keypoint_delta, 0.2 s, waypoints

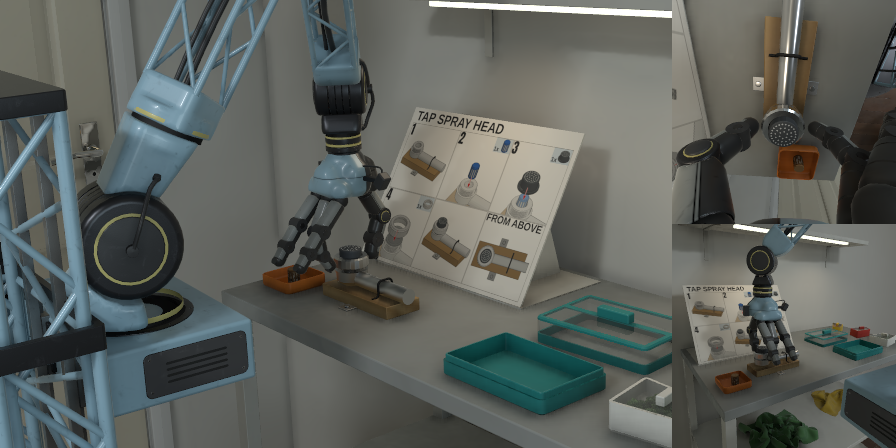R -6 552 1810, 1 100 0, -79 0 -62, 67, tips 0 -46 176, 30 125 157, 0 44 178, -30 124 157. Camera 628, -1 27 96, 100 5 0

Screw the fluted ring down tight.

R501500499475500517527500485t500504500i500500500m500496500r500500500
